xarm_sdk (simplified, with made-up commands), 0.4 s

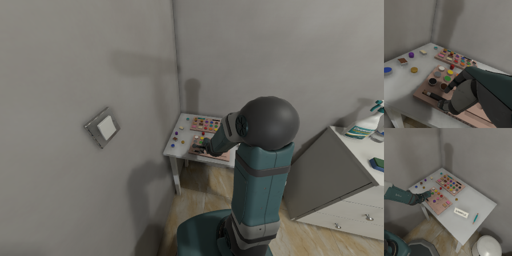R 504 30 40, 17 33 -93, 90 -44 0, 12, tips 15 28 125, 15 65 126, 7 43 71. Base. Camera 22 160 687, 72 -11 -68, -15 -99 0
arm.set_servo_cartesian([503.7, 30.0, 39.7, 179.9, -21.8, 63.6])
arm.set_gripper_position(103)
arm.move_thumb(15.4, 27.7, 124.5)
arm.move_index(15.4, 65.5, 125.8)
arm.move_middle(6.6, 43.0, 71.1)
base.move(0.0, 0.0, 0.0)

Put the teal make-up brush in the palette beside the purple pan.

arm.set_servo_cartesian([503.3, 17.7, 54.8, 180.1, -20.7, 63.1])
arm.set_gripper_position(257)
arm.move_thumb(15.5, 15.3, 124.5)
arm.move_index(15.4, 78.5, 125.8)
arm.move_middle(6.6, 43.3, 74.0)
base.move(0.1, 0.0, 0.0)
